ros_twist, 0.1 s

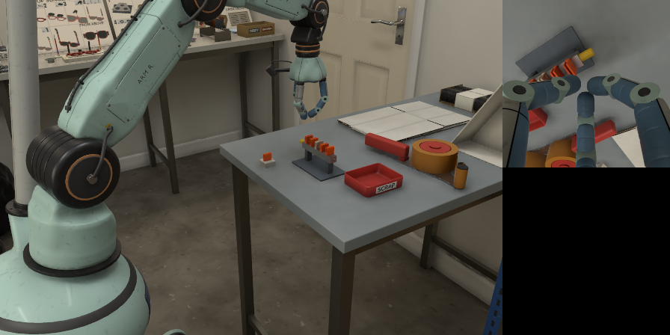R 560 137 130, -1 -1 -100, 89 46 -1, 8, tips 0 -15 144, 9 5 143, -9 5 143. Camera -118 -754 522, 44 78 -44, 86 -51 -4

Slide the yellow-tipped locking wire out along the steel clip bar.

twist: {linear: {x: 0.007, y: 0.005, z: -0.010}, angular: {x: 0.00, y: 0.00, z: 0.00}}
gripper: {position: 0.023}
thumb: {thumb_x: 0.000, thumb_y: 0.000, thumb_z: 0.000}
index: {index_x: 0.000, index_y: 0.000, index_z: 0.000}
middle: {middle_x: 0.000, middle_y: 0.000, middle_z: 0.000}
